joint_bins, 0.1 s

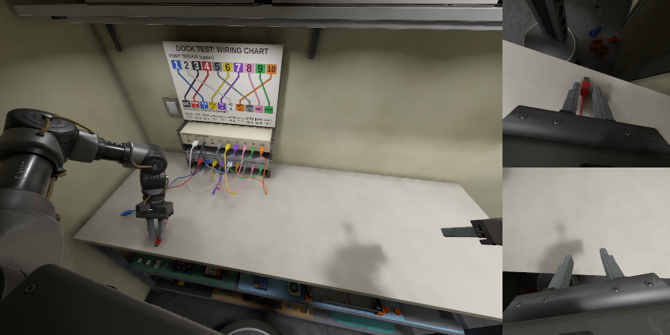R joints 129 71 -123 128 -65 -4 -55, 473 -400 244, 41 14 -90, 34 -94 1, 50. L joints 94 54 -134 99 -69 24 142, 322 438 31, -53 -13 -84, -23 97 0, 25. Torso joints 810. Base. Camera 129 24 651, 70 21 -69, 29 -96 0

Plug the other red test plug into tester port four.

129 128 128 128 127 129 128 116 127 128 128 127 128 128 128 58 126 128 128 128
